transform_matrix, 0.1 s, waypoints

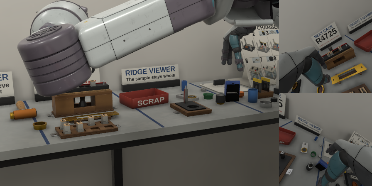R 601 10 961, 0 0 -100, 100 0 0, 119, tips 21 -14 152, 30 130 154, 6 130 155. L 485 622 947, 4 0 -100, -95 -30 -4, 13, tips 22 -34 153, 23 -82 155, 9 -54 92. Base. Camera -892 608 1240, 96 -15 -24, -16 -99 -1
right matrix: 0.000 1.000 -0.002 0.601 1.000 0.000 0.001 0.010 0.001 -0.002 -1.000 0.961; gripper: 0.119; thumb: 0.021 -0.014 0.152; index: 0.030 0.130 0.154; middle: 0.006 0.130 0.155
left matrix: 0.302 -0.952 0.043 0.485 -0.953 -0.302 -0.002 0.622 0.015 -0.040 -0.999 0.947; gripper: 0.013; thumb: 0.022 -0.034 0.153; index: 0.023 -0.082 0.155; middle: 0.009 -0.054 0.092
base: 0.000 0.000 0.000

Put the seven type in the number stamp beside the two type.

right matrix: 0.000 1.000 -0.001 0.601 1.000 0.000 0.000 0.010 0.000 -0.001 -1.000 0.961
left matrix: 0.310 -0.950 0.042 0.431 -0.951 -0.311 -0.002 0.628 0.014 -0.039 -0.999 0.940; index: 0.023 -0.081 0.155; middle: 0.008 -0.054 0.093
